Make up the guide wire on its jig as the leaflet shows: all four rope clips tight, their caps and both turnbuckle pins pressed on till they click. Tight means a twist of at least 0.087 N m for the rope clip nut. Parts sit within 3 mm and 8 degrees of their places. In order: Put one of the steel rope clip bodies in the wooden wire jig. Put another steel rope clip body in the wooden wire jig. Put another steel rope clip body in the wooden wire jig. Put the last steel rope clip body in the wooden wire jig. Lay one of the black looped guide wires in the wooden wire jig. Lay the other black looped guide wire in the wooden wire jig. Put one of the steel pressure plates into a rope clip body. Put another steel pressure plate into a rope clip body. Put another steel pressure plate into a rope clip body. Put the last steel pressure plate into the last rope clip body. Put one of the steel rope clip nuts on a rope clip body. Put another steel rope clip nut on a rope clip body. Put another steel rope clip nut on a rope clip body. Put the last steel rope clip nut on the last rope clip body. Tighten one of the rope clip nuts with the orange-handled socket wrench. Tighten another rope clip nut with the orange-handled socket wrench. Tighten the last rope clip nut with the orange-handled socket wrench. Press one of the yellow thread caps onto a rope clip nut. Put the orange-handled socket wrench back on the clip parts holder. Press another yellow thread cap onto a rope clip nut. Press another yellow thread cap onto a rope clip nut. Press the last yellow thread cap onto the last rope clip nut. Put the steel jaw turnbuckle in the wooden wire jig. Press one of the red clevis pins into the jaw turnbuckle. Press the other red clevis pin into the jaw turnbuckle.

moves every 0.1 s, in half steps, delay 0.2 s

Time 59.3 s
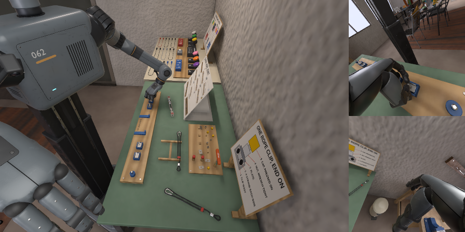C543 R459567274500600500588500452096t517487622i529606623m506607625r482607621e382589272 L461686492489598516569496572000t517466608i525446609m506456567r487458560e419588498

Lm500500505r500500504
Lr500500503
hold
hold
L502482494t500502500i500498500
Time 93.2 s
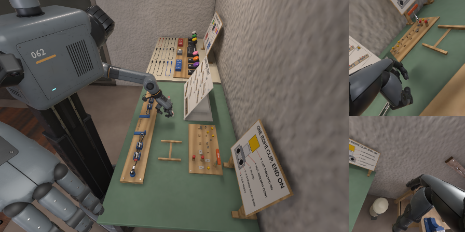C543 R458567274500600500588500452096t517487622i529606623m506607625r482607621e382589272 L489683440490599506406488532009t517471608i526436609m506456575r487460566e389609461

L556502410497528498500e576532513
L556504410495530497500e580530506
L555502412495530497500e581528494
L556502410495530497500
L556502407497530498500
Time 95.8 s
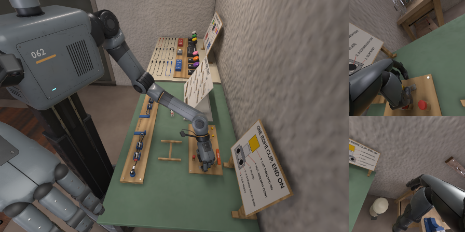C543 R459567274500600500588500452096t517487622i529606623m506607625r482607621e382589272 L537691362501600500464500593009t517471608i526436609m506456575r487460566e463618433

L500528500
L500526500
L500520500
hold
hold
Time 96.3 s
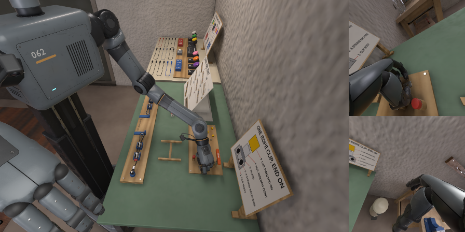C543 R459567274500600500588500452096t517487622i529606623m506607625r482607621e382589272 L537697362501600500464500593009t517471608i526436609m506456575r487460566e464617430

hold
Lt500495500i499505500
L499502502
Li499505500
Li499505500
L500502500t501502499i500501499
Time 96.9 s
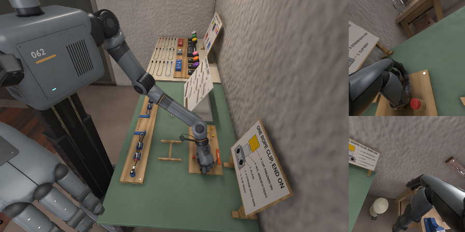C543 R458567274500600500588500452096t517487622i529606623m506607625r482607621e382589272 L537697362501600500464500593003t517467608i525440609m506456575r487460566e464617430

L500502500499500502500t501500498i500503498m500500498r500500499
Lt501498498m500500497r500500497
Lt501496499i500504499
Lm500500497r500500497
Lm500500497r500500497
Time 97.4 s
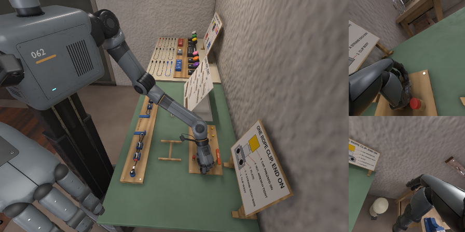C543 R459567274500600500588500452096t517487622i529606623m506607625r482607621e382589272 L537698362500600500464500593004t517469607i525442609m506456572r487460564e464617430

Lm500500497r500500497
Lm500500497r500500497
Le514494519
L502500501m500500497r500499498e528486531
Le532480531
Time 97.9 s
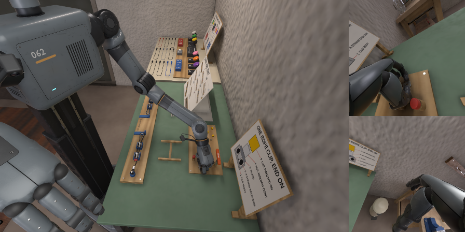C543 R458567274500600500588500452096t517487622i529606623m506607625r482607621e382589272 L537697362500600500465500593003t517469608i525442609m506456568r487460560e465616432

L502500501498498499500e531478526
Lt500496498m500500499r500499499e529478522
L500500500500500500500e529478517
Le532478514
L502500501e530476513
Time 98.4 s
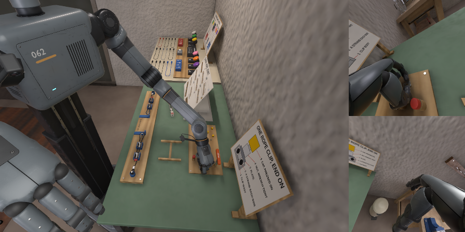C543 R458567274500600500588500452096t517487622i529606623m506607625r482607621e382589272 L537698362501600500464500593003t517468607i525442609m506456565r487458558e474611438

Le528476509
Le527476506
L500498500e525476505
Le524476504
Le523476501
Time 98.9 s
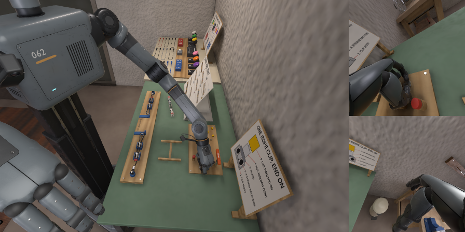C543 R459567274500600500588500452096t517487622i529606623m506607625r482607621e382589272 L537698362500600500464500593003t517468607i525442609m506456565r487458558e481604441

Le523476498
L501498498e521478497
Le518478498
Le517480497
Le515480496
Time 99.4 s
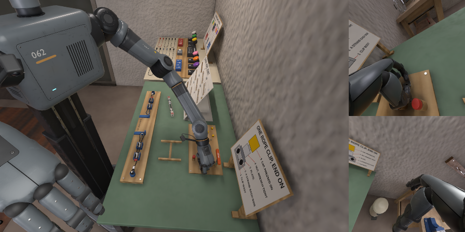C543 R459567274500600500588500452096t517487622i529606623m506607625r482607621e382589272 L537698362500600500464500593003t517468607i525442609m506456565r487458558e487598441

L501500498498500499500e515482496
Le512484496
hold
L500498500e511484498
Le512482496
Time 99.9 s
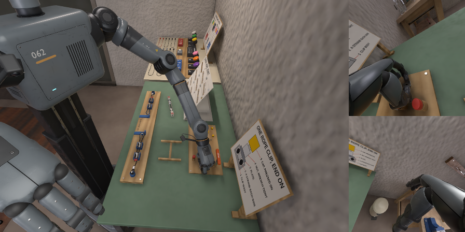C543 R459567274500600500588500452096t517487622i529606623m506607625r482607621e382589272 L537698362500600500464501593003t517468607i525442609m506456565r487458558e490594439

L500490500
L497478501500498500500
L489462502500492500500
L474452502500484500500
L453454505500476500500
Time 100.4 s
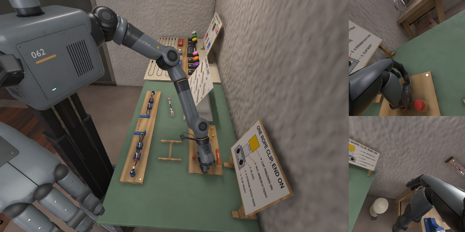C543 R459567273500600500588500452096t517487622i529606623m506607625r482607621e382589272 L536693363500600500462501592003t517468607i525442609m506456565r487458558e494586442

L431464509499468502500
L419478513499464502500
L416488513500462500500
L413494514502462501500e494504515
L414494512502462501500e492514509
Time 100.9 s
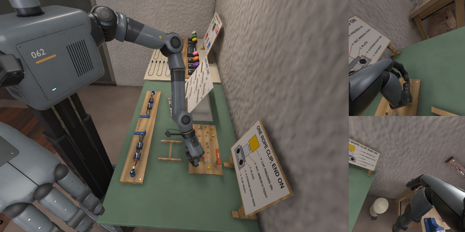C543 R458567274500600500588500452096t517487622i529606623m506607625r482607621e382589272 L521685365500600499439501579003t517468607i525442609m506456565r487458558e497577450

L416494511500462500500e487522508
L416496513500462500500e484530506
L416496513500462500500e483536500
L414494512500462500500e479544495
L416494511501462498500e474548492
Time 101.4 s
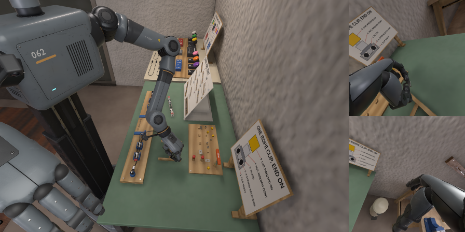C543 R459567274500600500588500452096t517487622i529606623m506607625r482607621e382589272 L498683369500600499415500552003t517468607i525442609m506456565r487458558e494582454

L417496512501464498500e464558493
L414498512500462500500e457564495
L414498512500462500500
L417496512500464500500
L424496512501466498500
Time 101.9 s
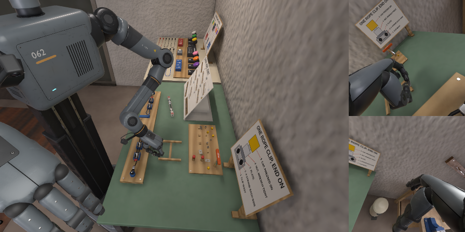C543 R459567274500600500588500452096t517487622i529606623m506607625r482607621e382589272 L473681373500600499401500516003t516468607i525442609m506456565r487458558e483599453

L430500511501470498500t501497499i500504497e454546483
L441502508500476500500e462536484
L457508507500484500500e471526490
L475514505502490501500
L488512504502494501500
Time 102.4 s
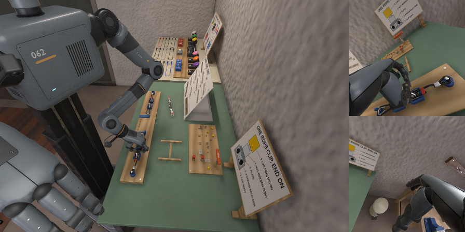C543 R458567274500600500588500452096t517487622i529606623m506607625r482607621e382589272 L456681376501600499400501491003t516469608i525442608m506456565r487458558e472610449

hold
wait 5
L498500499
L497502498
L496506499500502500500
L497506501
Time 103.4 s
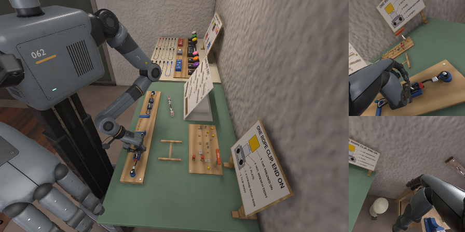C543 R459567274500600500588500452096t517487622i529606623m506607625r482607621e382589272 L454683376501600499401500488004t516469608i525442608m506456565r487458558e470611449

L500506500
hold
L500502500
L500502500
L500504500
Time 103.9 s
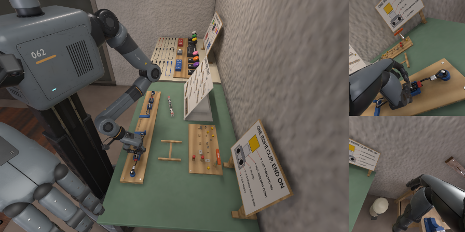C543 R459567274500600500588500452096t517487622i529606623m506607625r482607621e382589272 L454684376501600499401501489004t516469608i525442608m506456565r487458558e470612448

hold
hold
L500502500
L500504500
L500506500
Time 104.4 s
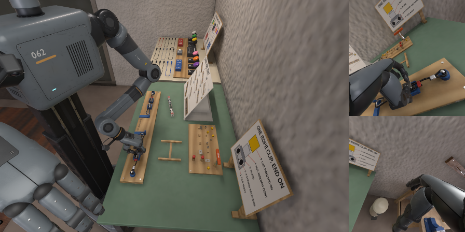C543 R458567274500600500588500452096t517487622i529606623m506607625r482607621e382589272 L454685376501600499401501489004t516469608i525442608m506456565r487458558e470612448

L500506500
L500508500
L500510500
L500512500
L500510500
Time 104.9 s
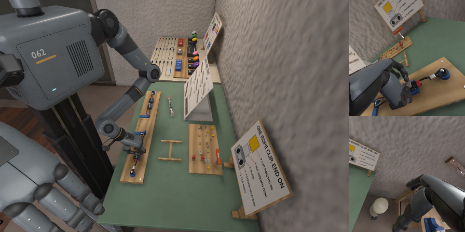C543 R459567274500600500588500452096t517487622i529606623m506607625r482607621e382589272 L454687376501600499401501489004t516469608i525442608m506456565r487458558e469612448

L500510500
L500508500
L500506500
hold
hold
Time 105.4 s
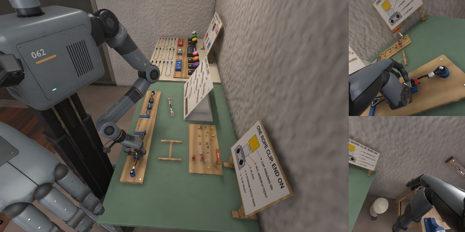C543 R458567274500600500588500452096t517487622i529606623m506607625r482607621e382589272 L454689376501600499401501489004t516469608i525442608m506456565r487458558e469613448

L500500500
hold
hold
hold
hold
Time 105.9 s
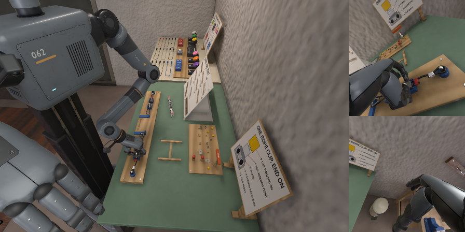C543 R458567274500600500588500452096t517487622i529606623m506607625r482607621e382589272 L454690376501600499401500489004t517469607i525442608m506456565r487458558e469613448

hold
Lt501498499i500501499
Lt500499500i500501500
Lt500501500i500499500
Lt500502500i500498500
Lt500503500i500497500
Lt500503500
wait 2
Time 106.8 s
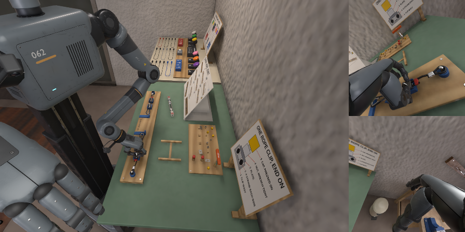C543 R459567274500600500588500452096t517487622i529606623m506607625r482607621e382589272 L454690376501600499401500489006t517470607i525440608m506456565r487458558e469613448

Lt500499500i500498500m500501504r500501503
Lm500500506r500501505
Lt501499500m500500507r500502506
Lm500500505r500501505
hold
L500488500t500502500i500498500
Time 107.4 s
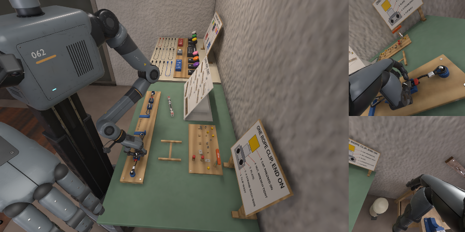C543 R458567274500600500588500452096t517487622i529606623m506607625r482607621e382589272 L454690376501600499401501489008t517471607i525437609m506456571r487460562e469613448

L500470500
L517460504500498500500t500501500m500500501r500500501
L547464510500496500500
L576478513500494500500e534466525
L595492516500490500500e536462525
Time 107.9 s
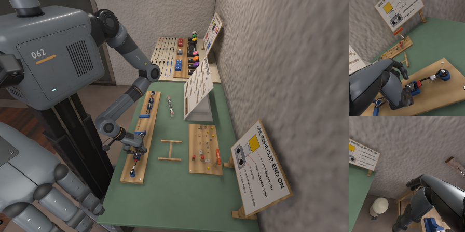C543 R458567274500600500588500452096t517487622i529606623m506607625r482607621e382589272 L456683376500600499401500488010t517473607i526435609m506457574r487460566e471610451

L603500516500488500500e532464524
L604502517500488500500m500500501e527468521
L604502517500488500500e526468518
L601504518500490500500r500500501e523470513
L604504517500490500500e520472509
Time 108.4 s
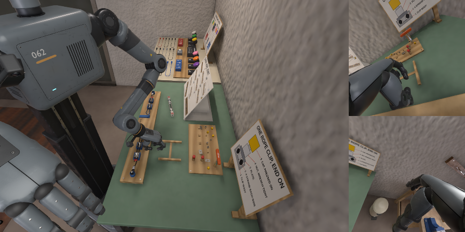C543 R459567274500600500588500452096t517487622i529606623m506607625r482607621e382589272 L482682380500600499402500479010t517472607i526435609m506457575r487460566e480601457

L604504517500488500500e518474505
L604502517500488500500e519478501
L603502516500488500500e517482497
L600504517500490500500e516484494
L594504515500490500500e515488488
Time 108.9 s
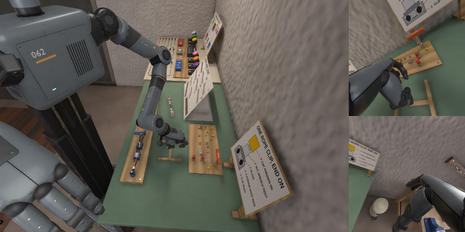C543 R459567274500600500588500452096t517487622i529606623m506607625r482607621e382589272 L510683385500600500405500468010t517472607i526435609m506457575r487460567e485594457

L582504514500490500500e512492486
L567506512500492500500e510496485
L552508509
L537508506501498498500
L521508505501498498500
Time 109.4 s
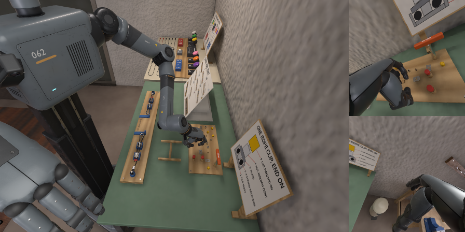C543 R459567274500600500588500452096t517487622i529606623m506607625r482607621e382589272 L533685388499600500408499461010t517472607i526435609m506457575r487460567e488592454

L506504502498498499500
L500500500
hold
hold
hold
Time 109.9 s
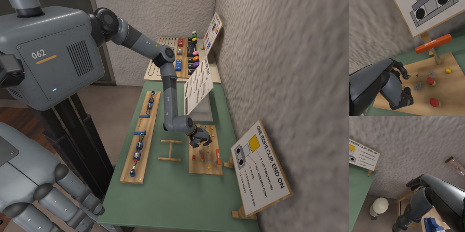C543 R458567274500600500588500452096t517487622i529606623m506607625r482607621e382589272 L537686389500600500409500459010t517472607i526435609m506457575r487460567e488593453

L502510497
L503518492
L503520492
L503520492
L502522494
L499522497
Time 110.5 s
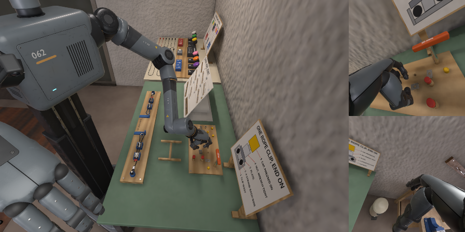C543 R459567274500600500588500452096t517487622i529606623m506607625r482607621e382589272 L537690387500600500409499460010t517472607i526435609m506457575r487460567e487595450

L500520500
L500518500
L499514502
L499510502
L500506500
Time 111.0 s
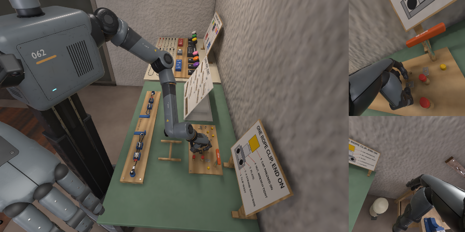C543 R459567274500600500588500452096t517487622i529606623m506607625r482607621e382589272 L537695386500600500409499460010t517472607i526435609m506457575r487460567e486598447

hold
hold
hold
Lt500495500i500505500
hold
hold
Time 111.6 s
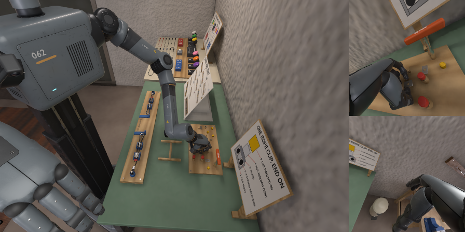C543 R459567274500600500588500452096t517487622i529606623m506607625r482607621e382589272 L537696387500600500409500460010t517472607i526435609m506457575r487460567e486598447

Li500505500
Lt500503500i500501500
Lt501501499i500502499m500500498r500499498
Lt501499498i500502498m500500497r500500497
Lt501496499i500504498
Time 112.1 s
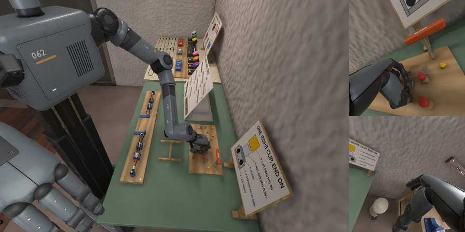C543 R458567274500600500588500452096t517487622i529606623m506607625r482607621e382589272 L538696387500600500409500460004t517470607i525441609m506457575r487460567e486598447

Lt500498500i500503499m500500497r500500497
Lm500500497r500500497
Lm500500497r500500497
Lm500500497r500499498
Lt500497499i500503499
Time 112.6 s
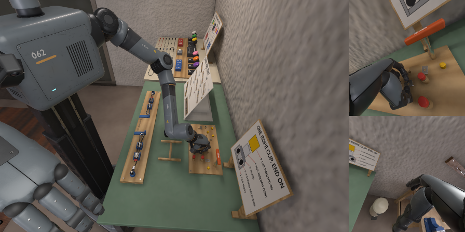C543 R458567274500600500588500452096t517487622i529606623m506607625r482607621e382589272 L537696387500600500409500460004t518469607i525441609m506456570r487460562e486598447

L500494500r500499499
L497482501m500499499
L487474501500502500500i500503499r500500499e508484517
L468474505t501496499e505484525
L443478505500504500500m500500499e496488531
L422484508500508500500i500504498r500499499e490494537
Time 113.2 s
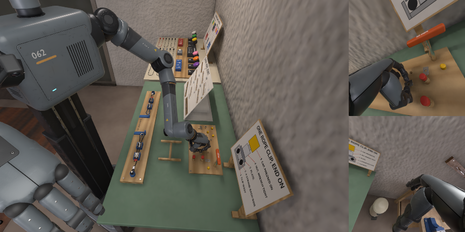C543 R459567274500600500588500452096t517487622i529606623m506607625r482607621e382589272 L535692387500600500408500460004t517469607i525442609m506456567r487459560e487596450

L412486508500510500500t500496499m500500499e487496537
L402488509500510500500m500500499r500499499e484500535
L398488508500510500500r500500499e481504531
L398490508502510501500e481506528
L397490510502510501500e480508523
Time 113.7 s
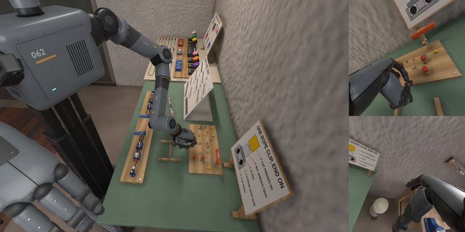C543 R458567274500600500588500452096t517487622i529606623m506607625r482607621e382589272 L516688389500600499406500467004t517469608i525442609m506456566r487458559e484595458

L398488508500510500500e479508520
L398490508499510502500e479512517
L397490510501510503500e477516513
L400490509502510501500e476518510
L408490508500510500500e477518506
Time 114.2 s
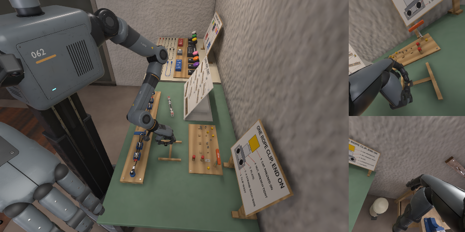C543 R459567274500600500588500452096t517487622i529606623m506607625r482607621e382589272 L488685391500600499403500476004t517469608i525442609m506456566r487458558e478597465

L416492506500510500500e479518503
L428494507500508500500e480518501
L436498505500506500500e479518498
L446500505500504500500e482516498
L461504505502504501500
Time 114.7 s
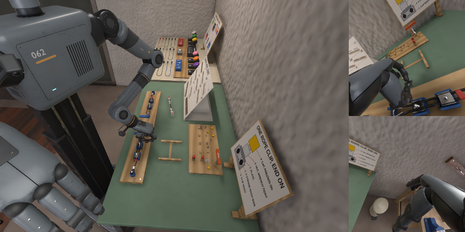C543 R458567274500600500588500452096t517487622i529606623m506607625r482607621e382589272 L462682394500600499401500485004t517469608i525442609m506456566r487458558e471602466

L474510502
L487512501
hold
hold
hold
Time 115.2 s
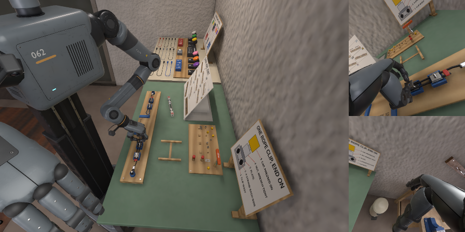C543 R458567274500600500588500452096t517487622i529606623m506607625r482607621e382589272 L454684395499600500401500487004t517469608i525442609m506456566r487458558e469605466

hold
hold
Lt501495498m500500499
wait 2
L500502500500502500500
L502504501500504500500
L503506502500504500500
L502506501
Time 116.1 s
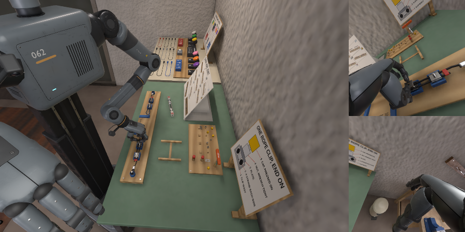C543 R458567274500600500588500452096t517487622i529606623m506607625r482607621e382589272 L455684395499600500401499488004t517469608i525442609m506456565r487458558e469605466

L500504500500502500500
hold
L500502500
L500504500
hold
